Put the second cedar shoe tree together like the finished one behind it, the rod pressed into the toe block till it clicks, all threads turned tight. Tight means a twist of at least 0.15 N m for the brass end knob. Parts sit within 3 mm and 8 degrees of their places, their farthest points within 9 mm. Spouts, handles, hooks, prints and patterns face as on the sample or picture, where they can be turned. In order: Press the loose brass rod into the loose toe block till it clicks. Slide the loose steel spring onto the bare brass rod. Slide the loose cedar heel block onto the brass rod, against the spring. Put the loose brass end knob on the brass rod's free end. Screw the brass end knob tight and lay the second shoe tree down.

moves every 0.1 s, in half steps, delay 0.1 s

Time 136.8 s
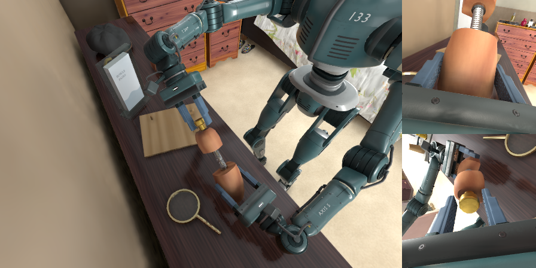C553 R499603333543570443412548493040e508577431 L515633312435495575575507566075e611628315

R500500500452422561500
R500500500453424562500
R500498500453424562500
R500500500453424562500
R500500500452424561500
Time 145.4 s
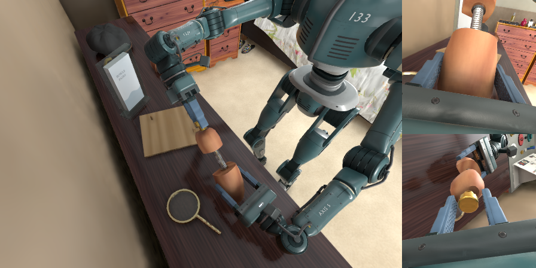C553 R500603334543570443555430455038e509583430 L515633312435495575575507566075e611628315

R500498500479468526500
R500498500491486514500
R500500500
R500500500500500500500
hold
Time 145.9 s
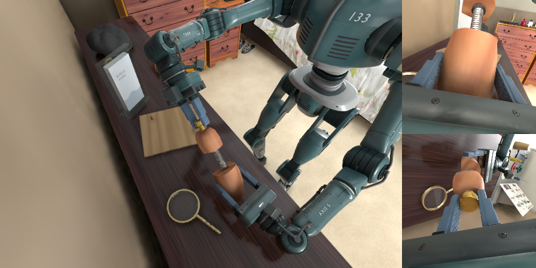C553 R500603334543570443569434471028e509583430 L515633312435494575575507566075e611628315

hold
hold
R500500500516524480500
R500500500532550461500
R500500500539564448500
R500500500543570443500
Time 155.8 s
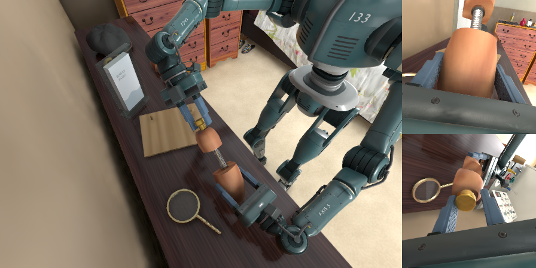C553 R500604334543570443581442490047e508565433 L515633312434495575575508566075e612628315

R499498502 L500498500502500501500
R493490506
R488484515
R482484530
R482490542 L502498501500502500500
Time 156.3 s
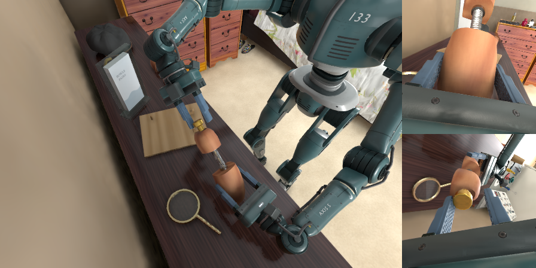C553 R498602336543570443581442490047e507564436 L515633311434495575575507566075e612628315

R484502548 L507500503497502497500
R490516545 L518504503492502493500
R496520533 L531514503485500484500
R501518520 L541522505479500475500
R503510510 L545530504476500472500
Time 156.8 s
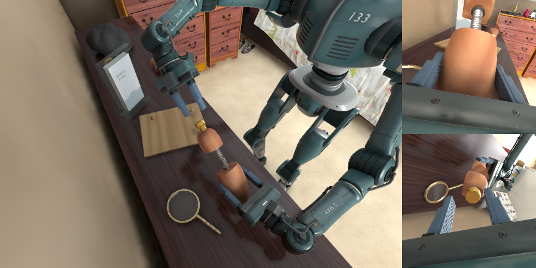C553 R495604347543570443581442490047e505565446 L520635312435510575576506565075e621630312

L544536502475498469500
R500500500 L535538503476498472500
L523538502479498477500
L510538502483500483500
L501536503486500486500
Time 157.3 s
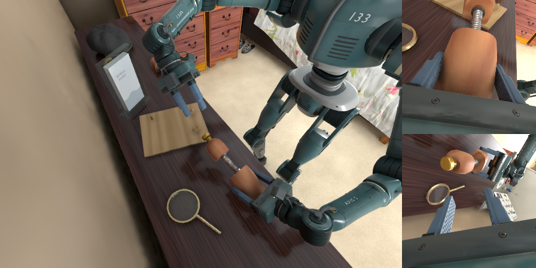C553 R496605348543570443581442490047e504565447 L529647313441546566575502566075e630628307

L497534503487500489500
L497530503488500491500e492502504
L499524504490500492500e492502504
L499518504492500493500e495500502
L499512502495500496500
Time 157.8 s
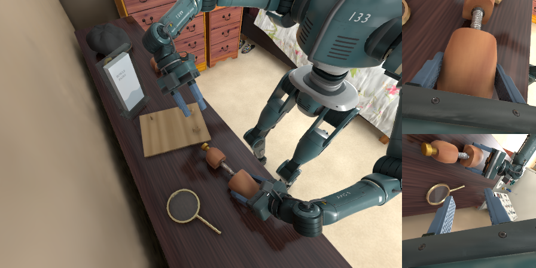C553 R496605348543570443581442490047e504565447 L528655313446560560575502566075e628627307

L499508502498500499500
L500504500498500499500
L500502500
hold
hold
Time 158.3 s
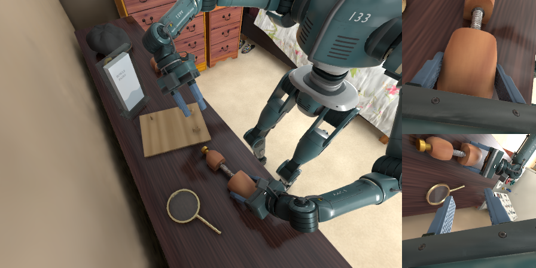C553 R496605348543570443581442490047e504565447 L528657313447562558575502566075e628627307

hold
L499500502500500500511
hold
hold
hold
L503498499500500500516
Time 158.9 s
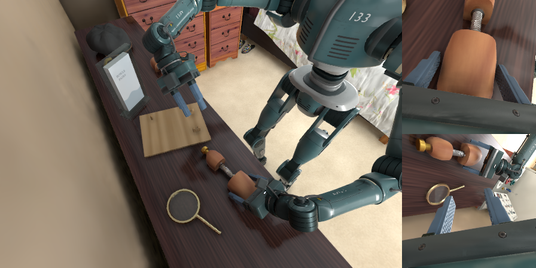C553 R496605348543570443581442490047e504565447 L528657313447562558575502566086e628627307

L503490497
L507478492
L511464489
L514452484
L516442480
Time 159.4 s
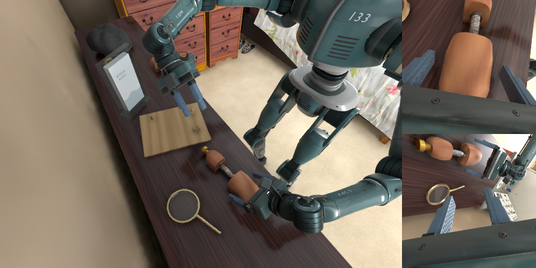C553 R496605348543570443581442490047e504565447 L530651312447562558575502566102e630625304

L515442482
L514446484
L511458487
L507474492
L504486495
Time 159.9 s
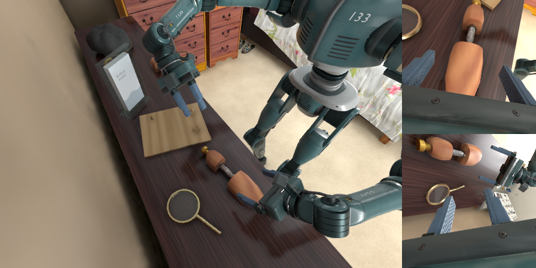C553 R496605348543570443581442490047e504565447 L534637307447562558575502566102e632620300

hold
hold
hold
hold
hold
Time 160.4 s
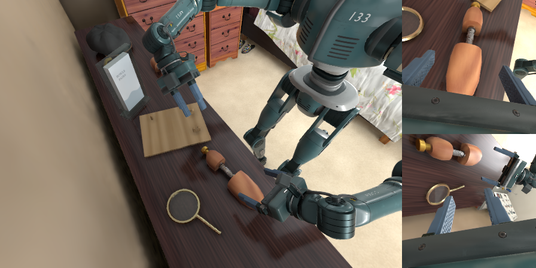C553 R496605348543570443581442490047e504565447 L534636307447562558575502566102e632620300

hold
hold
hold
hold
hold
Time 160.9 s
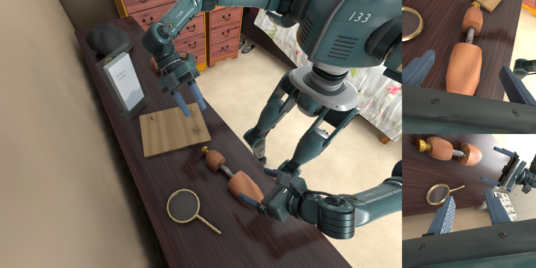C553 R496605348543570443581442490047e504565447 L534636307447562558575502566102e632620300

done
